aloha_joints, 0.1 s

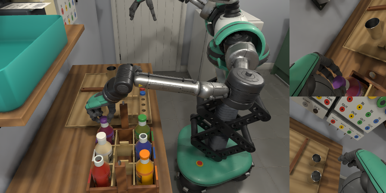R joints 126 25 -76 100 -99 100 -107, 482 -5 371, 0 0 -100, 100 0 0, 96, tips 15 -12 123, 21 106 124, 4 106 125, -13 107 122, -28 104 102. L joints 82 86 -64 80 103 -64 -27, 525 533 170, 0 0 -100, -96 30 0, 17, tips 16 -32 123, 21 -67 125, -1 -62 124, -11 -43 56, -22 -42 51. Torso joints 192. Base. Camera 299 1027 641, 14 -80 -58, -99 -17 0
[1.438, 1.505, -1.113, 1.393, 1.803, -1.114, -0.466, 0.18, 0.016, -0.032, 0.123, 0.021, -0.067, 0.125, -0.001, -0.062, 0.124, -0.011, -0.043, 0.056, -0.022, -0.042, 0.051, 2.197, 0.438, -1.331, 1.742, -1.733, 1.748, -1.874, 1.00, 0.015, -0.012, 0.123, 0.021, 0.106, 0.124, 0.004, 0.106, 0.125, -0.013, 0.107, 0.122, -0.028, 0.104, 0.102, 0.192, 0.000, 0.000, 0.000]

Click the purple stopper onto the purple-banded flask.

[1.442, 1.500, -1.109, 1.389, 1.793, -1.128, -0.461, 0.02, 0.020, -0.067, 0.106, 0.021, -0.047, 0.118, 0.004, -0.046, 0.116, -0.011, -0.043, 0.056, -0.021, -0.041, 0.051, 2.198, 0.437, -1.330, 1.742, -1.732, 1.749, -1.874, 1.00, 0.015, -0.012, 0.123, 0.021, 0.106, 0.124, 0.004, 0.106, 0.125, -0.013, 0.107, 0.122, -0.028, 0.104, 0.102, 0.192, 0.000, 0.000, 0.000]
